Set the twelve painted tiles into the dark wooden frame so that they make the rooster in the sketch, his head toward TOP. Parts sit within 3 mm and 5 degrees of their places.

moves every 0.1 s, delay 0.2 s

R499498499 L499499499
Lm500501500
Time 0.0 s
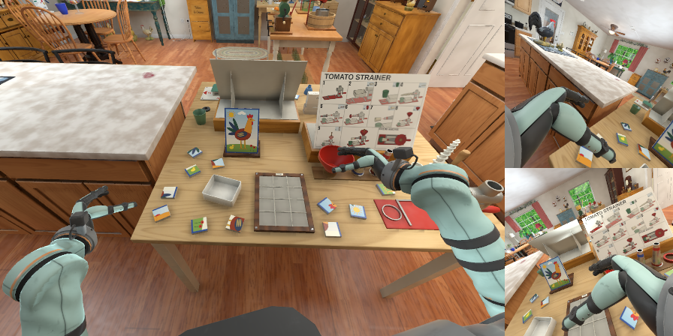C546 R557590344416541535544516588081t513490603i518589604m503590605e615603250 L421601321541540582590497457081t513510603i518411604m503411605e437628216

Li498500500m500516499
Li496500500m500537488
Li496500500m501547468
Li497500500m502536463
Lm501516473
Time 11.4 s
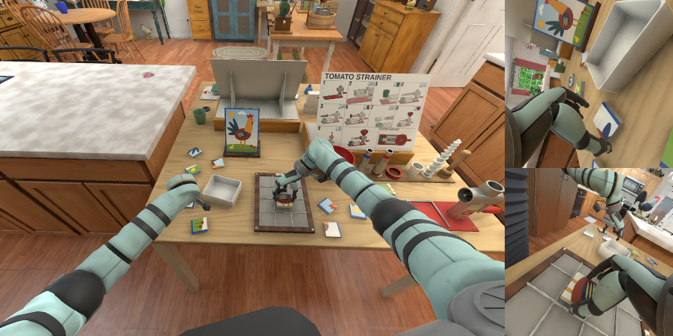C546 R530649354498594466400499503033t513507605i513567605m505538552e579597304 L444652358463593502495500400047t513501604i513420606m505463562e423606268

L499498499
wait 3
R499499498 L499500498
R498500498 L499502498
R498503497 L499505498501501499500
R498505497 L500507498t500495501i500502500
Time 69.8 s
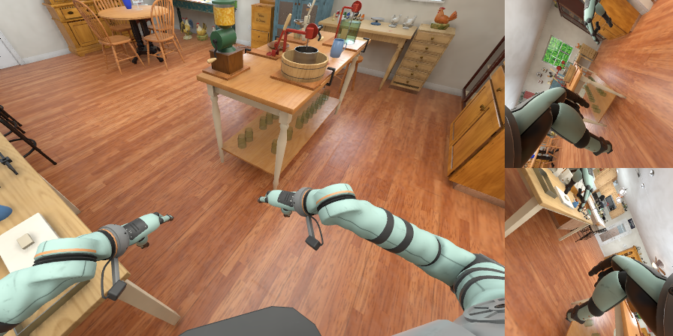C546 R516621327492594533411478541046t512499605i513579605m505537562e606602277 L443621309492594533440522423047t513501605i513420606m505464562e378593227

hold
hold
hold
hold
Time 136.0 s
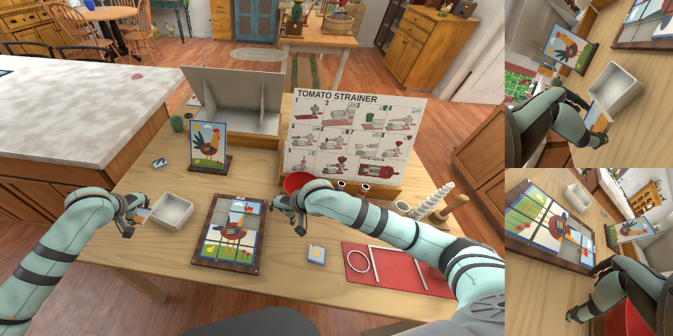C546 R527645334509600503419506559047t513499604i513580605m505536563e606598284 L420637330478598503468496405032t514491605i513431605m505462552e395607240

R519501484501463506500e512485496 L558499501503529497500
R519502483502463506500 L558499501503529497500t499488499
R519502483503463506500 L557499501504529498500
R518501483504463505500 L557499501505529500500
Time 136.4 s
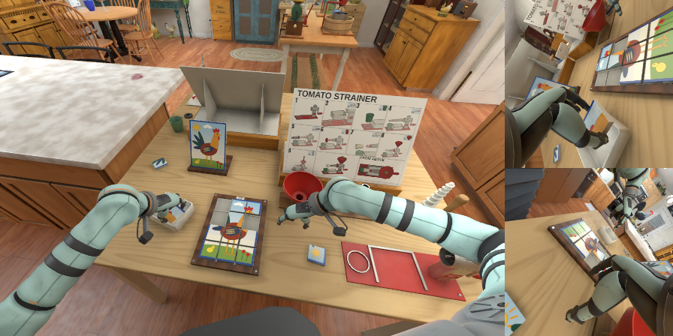C546 R534646327498600505400498507047t513499604i513580605m505536563e615587282 L445637332487598514431501428032t514491605i513431605m505462552e399608248

R518501483505463504500 L558499501505529500500
R518502482506463504500 L558500501505528501500e530498527
R518502482506463504500 L556502501506528502500e534498526
R518503483507464504500 L552508501506526502500
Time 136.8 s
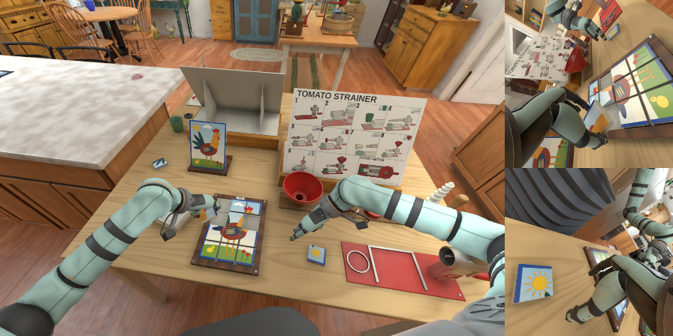C546 R542647320487599507412492452047t513499604i513580605m505536563e617585281 L471637333495597524407504464032t513491605i513431605m505462552e408607259

R517504484508466503500 L547515500506523502500
R513505486507473502500 L536519499505517502500
R510505489506480501500 L525520499504512501500
R506505493504487501500 L514515499502507501500
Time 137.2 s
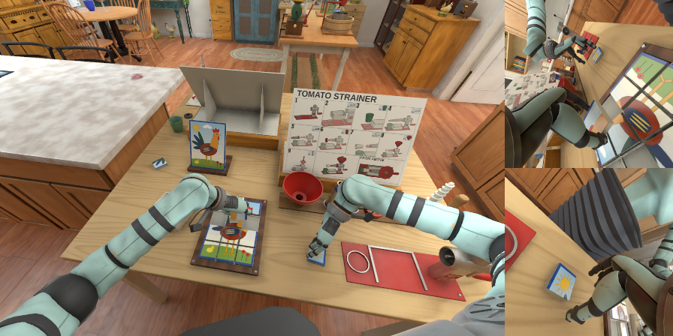C546 R549649312476597509450495414047t513499604i513580605m505536563e617584281 L494641335503594533400502502032t513491605i513431605m505462552e422606268

R502504496501494500500 L506509499501503500500
R500502498 L501503499501501500500
L499500499
hold
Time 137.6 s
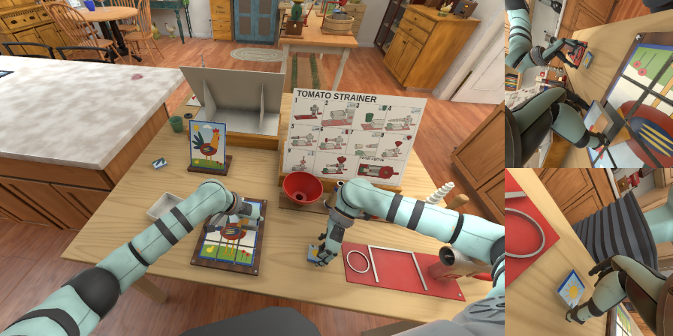C546 R552651310472596509469500405047t513499604i513580605m505536563e617585281 L501649335505593535401500514032t513491605i513431605m505462552e429606270

R499499499501500500500
hold
hold
Lt502488499
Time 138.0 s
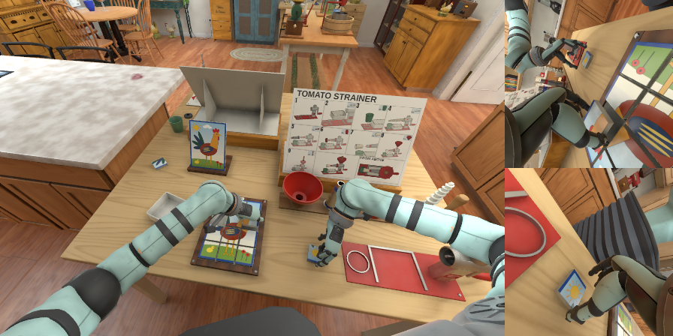C546 R552652310472596509469500405047t513499604i513580605m505536563e617585280 L501649335505593536401500515032t513491605i513431605m505462552e429606270

hold
R499498499 L498498499
R498498498
L498498498
hold
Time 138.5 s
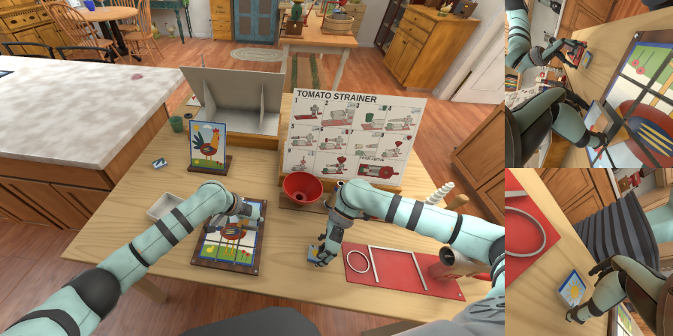C546 R552652310472596509469500405047t513499604i513580605m505536563e617585280 L501649335505593536401500515032t514491605i513431605m505462552e429606270

L499499499
hold
hold
R499500499 L500500499501500503500
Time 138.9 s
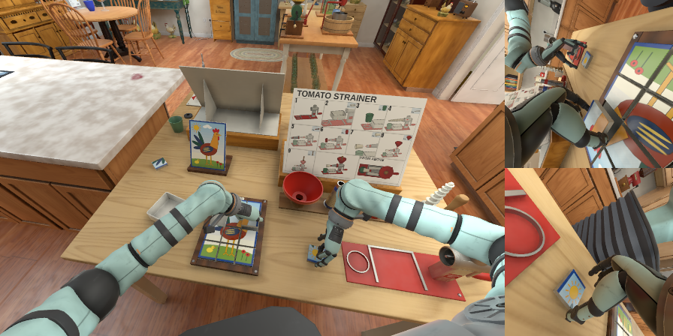C546 R552652309472596509469500405047t513499604i513580605m505536563e617585280 L501649335505593536401500515032t514491605i513431605m505462552e429606270

R499503499500499500500 L501502499501501505500
R500506499 L502504498501501506500
R500507498t500504500i500495500 L502506498501501506500t499488499
R500508498t500510500i500490500 L501506499501501504500
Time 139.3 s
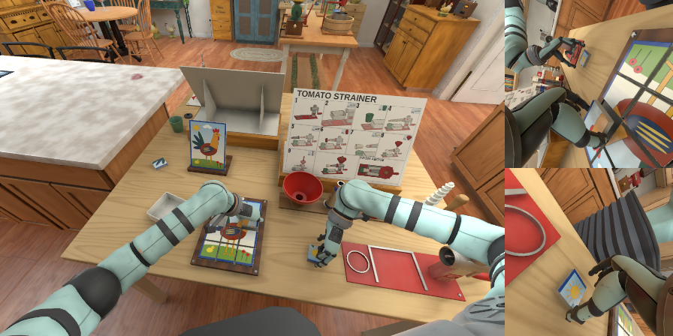C546 R552653309472596509469500405047t513499604i513580605m505536563e616586281 L501650335502593536401496515032t514491605i513431605m505462552e430606271

R499507499500500500500t500512500i500488500 L500505499501500503500
R499504499t500508500i500499500 L500502498
R499501499t500503500i500496500m500500499 L500500498
R499500499t501506500i501492500m500500497
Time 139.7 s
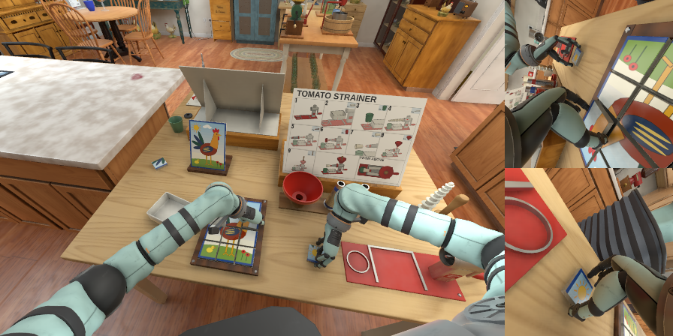C546 R552657309472596508470500405034t512507605i513571605m505536563e615588280 L501653335496593538402489516032t513491605i513431605m505462552e432605271

Rt501508499i501488499
R500499500t501509499i501490499m500500497
Rt501511499i501488499m500500497
Rt501512499 L500498499
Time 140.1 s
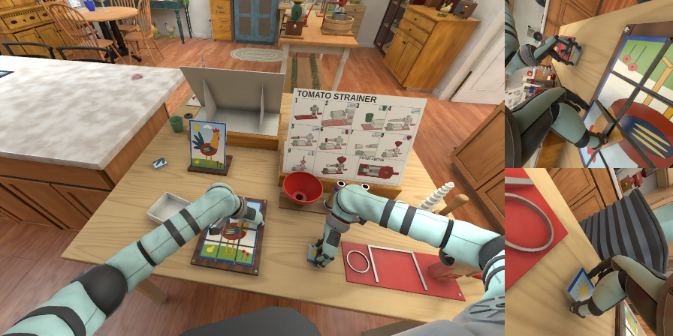C546 R552657309472596509470500405031t513509604i513569605m505537560e615589280 L502653335495592538402489516032t513491605i512431605m505462552e432606271

Rm500500497
hold
L499499499
Rm500500498 Lt501492499i501508499
Lt500498500i500502500
Lt500501500i500499500
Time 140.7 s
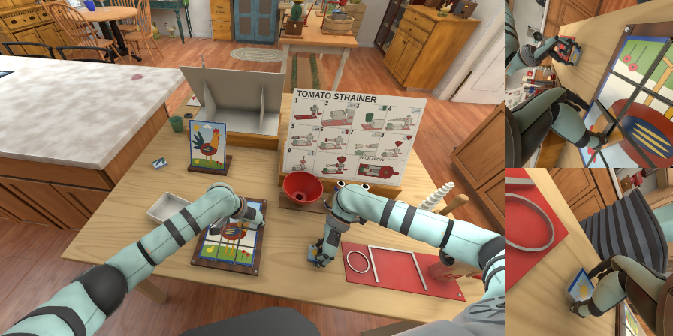C546 R552657309472596509470500405031t513509604i513569605m505537555e615589280 L502653335495593538402489516032t513491604i513431605m505462552e432606271

Rm500501498 Lt500501500i500499500
Lt500502500i500498500
Lt500502500i500497500
Lt500502500i500496500
hold
Lt500502500i501495500
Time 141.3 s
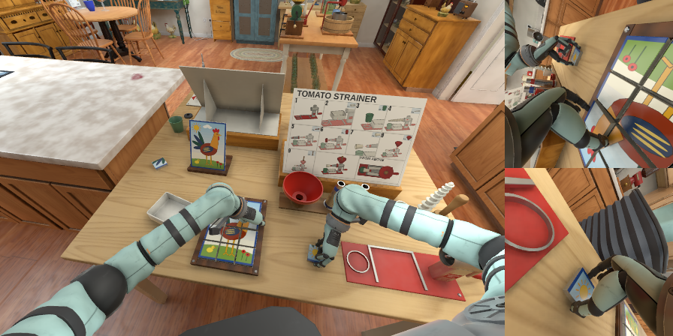C546 R552657309472596509470500405031t513509604i513569605m505538553e615589280 L502653335495593538402489516035t513494605i513430605m505462552e432606271

L499498499t500504500i501492500m500501504
L499497499i501492500m500502506
Li500494500m500501507
Li499500500m500500505
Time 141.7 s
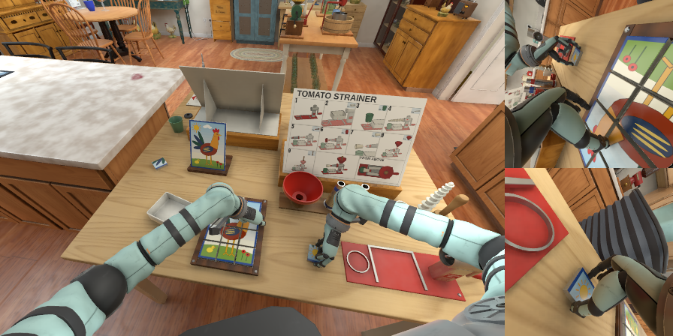C546 R552657309472596509470500405031t513509604i513569605m505538553e615589280 L502653335495593538402489516040t513496605i513425605m505463553e432606271

Li499503500m500499504
Li500503500
Lm500500502
R499496499 L500495499
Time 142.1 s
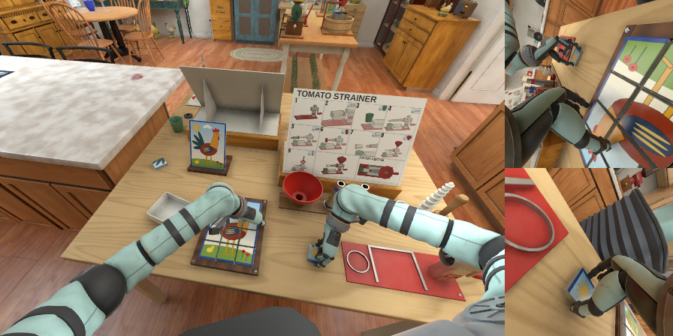C546 R552657309472596509470500405031t513509604i513569605m505538553e615589280 L502653335495593538402489516044t513499604i512421605m505464560e432605271

R498492499500501500500 L498491500500499499500t500502500i500498500
R495486500499504499500 L492488501500495497500
R490480502497509499500 L484485502500490495500
R483476505495516498500 L473484504501483491500
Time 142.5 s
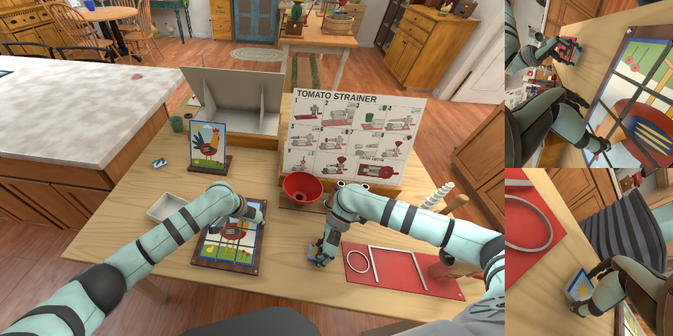C546 R552656309472596509469500405031t513509604i513569605m505538553e615588280 L501651335495593538402489515044t513499604i513422605m505464562e431605272

R476475508494523497500 L462486507501476488500
R470475510494529496500 L455488508500471485500
R468475511494532496500 L451489509500468484500
R467474511494533497500 L450489510500466484500e487517465
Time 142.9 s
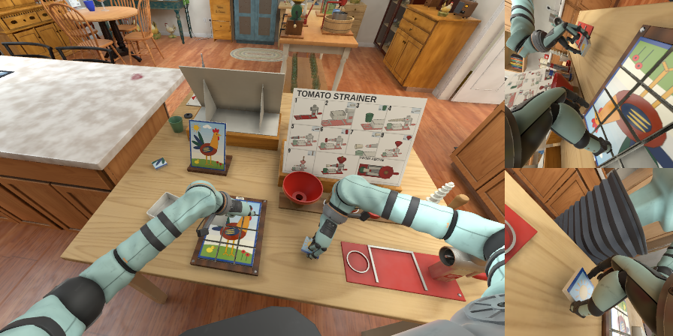C546 R545647312478597508448495415031t513509604i513569605m505538553e615585283 L490645337498593537401501490046t513501604i513421605m505464562e421608265

R467474511495533497500 L450490510499466484500e495517466
R467475512496534496500 L449490509499466484500e500516470
R467475512497533496500 L449490510499466484500e506514474
R470477510499530497500 L449491510498466484500
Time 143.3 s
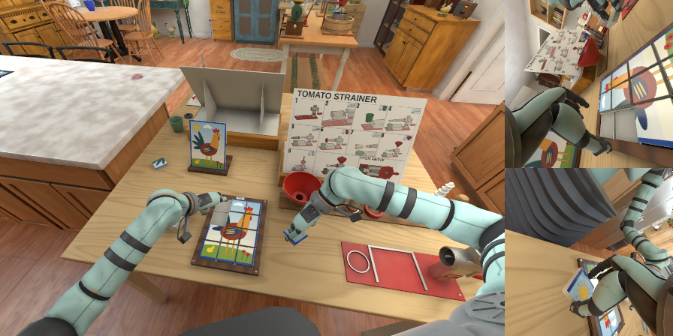C546 R532637317489599508413494450031t513509604i513569605m505538553e614583287 L469641342502593536420524444046t513501604i513421605m505464562e415615251

R475481508500525498500 L449492510498465485500
R482487505500518498500 L450495510497465485500
R489491503500511499500 L450497509497465485500e515506497
R495495501 L450499509496466485500e506501502
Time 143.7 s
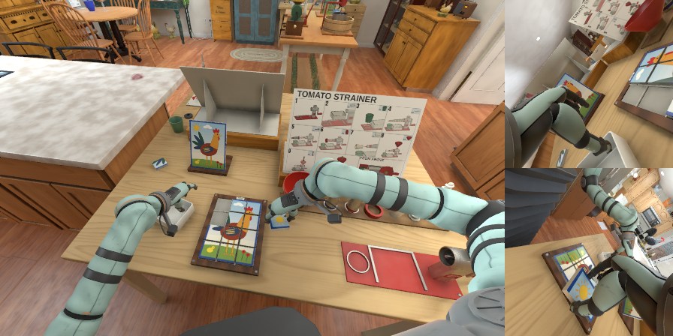C546 R519628322498600508400499493031t513509604i513569605m505538553e610581294 L448637346507593535465536413046t513501604i513421605m505464562e419620242

L450499510496466485500e501498508
L450499510496465485500e500495513
L450499509495465485500e498493518
R500498499 L450498510494466486500e499490523
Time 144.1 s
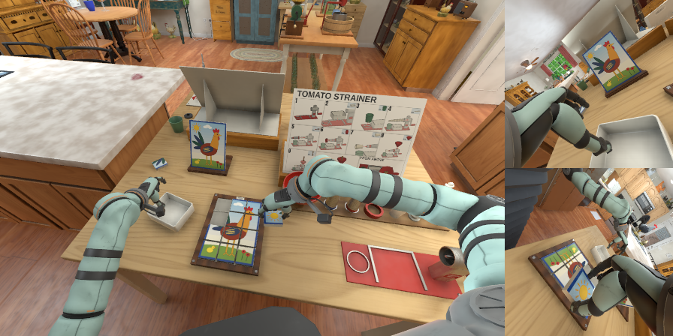C546 R516626323500600508400500503031t513509604i513569605m505538553e608581296 L426637351512593534521532407046t513501604i513421605m505464562e421621243

L452499510494467486500e496486526
L457499509494470487500e497485527
L463498507495474490500e501485526
L475499504496481493500
